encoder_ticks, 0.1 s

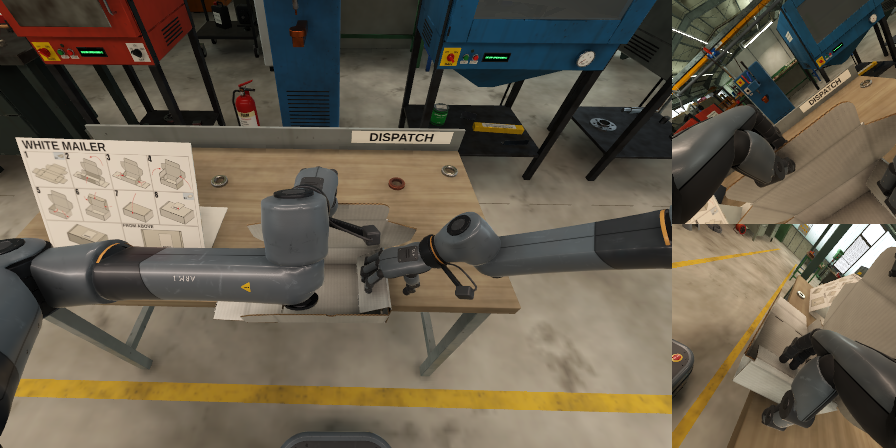R joints 76 70 -118 107 -23 17 80, 442 -116 869, 2 7 -100, 13 99 7, 68, tips 17 4 123, 27 88 125, 6 89 125, -17 91 121. L joints 51 48 -70 135 7 -92 87, 500 17 1065, 33 -3 -94, -94 5 -33, 0, tips 17 -37 123, 24 -51 125, 6 -50 124, -13 -49 121. Torso joints 714. Base. Head 0 50. Camera 127 0 1464, 64 0 -77, 0 -100 0
2908,2849,707,3265,1792,2244,2957,68,17,4,123,27,88,125,6,89,125,-17,91,121,2634,2595,1255,3587,2132,1004,3039,0,17,-37,123,24,-51,125,6,-50,124,-13,-49,121,714,0,0,2048,2048,2617

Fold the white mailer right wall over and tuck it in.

2833,2906,753,3344,1811,2136,2959,77,17,0,123,28,93,125,6,93,125,-16,94,121,2633,2595,1253,3583,2132,1003,3040,1,21,-63,111,23,-37,118,6,-45,122,-12,-43,117,714,0,0,2048,2048,2617
